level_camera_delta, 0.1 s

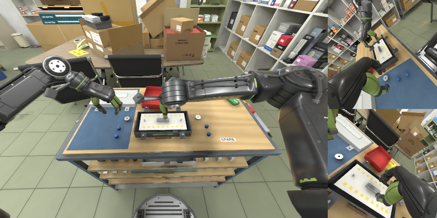R 3 392 350, 0 100 0, -9 0 100, 34, tips 15 22 124, 24 71 125, 6 72 125, -10 40 66, -21 39 60. L -233 372 344, 1 100 -1, -100 1 -6, 38, tips 15 -20 124, 24 -73 125, 7 -73 126, -10 -40 66, -21 -39 60. Base. Head 0 46. Camera 498, 0 72 69, 100 0 0

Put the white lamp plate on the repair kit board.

R493516498500507500501t500500500i500500500m500500500r499500500l500500499 L499499499500504501501t500500500i500501500m500499500r500500500l500500500 B500500500
